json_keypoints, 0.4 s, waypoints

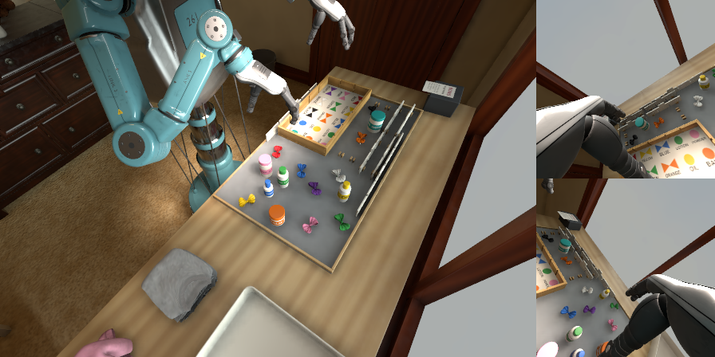R 396 -200 334, 0 0 -100, 100 0 0, 96, tips 15 -12 123, 21 106 124, 4 106 125. L 464 143 346, 0 0 -100, -100 0 0, 96, tips 15 12 123, 21 -106 124, 4 -106 125. Base. Camera 586 -679 763, -25 54 -81, 94 33 -7
{"right": {"points": [396.2, -199.9, 454.0, 338.0, -199.9, 334.1, 454.0, -199.9, 333.9], "thumb": [15.0, -12.0, 123.1], "index": [21.2, 105.6, 124.3], "middle": [4.0, 106.3, 125.3]}, "left": {"points": [464.3, 143.3, 466.4, 406.2, 143.2, 346.5, 522.2, 143.3, 346.3], "thumb": [15.2, 12.0, 123.1], "index": [21.2, -105.7, 124.2], "middle": [4.1, -106.2, 125.3]}, "base": [0.0, 0.0, 0.000]}

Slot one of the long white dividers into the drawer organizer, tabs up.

{"right": {"points": [394.8, -199.9, 454.4, 336.8, -199.9, 334.4, 452.8, -199.8, 334.4]}, "left": {"points": [462.9, 143.1, 467.0, 405.0, 143.1, 347.0, 521.0, 143.1, 347.0]}, "base": [-32.7, 9.7, -0.190]}
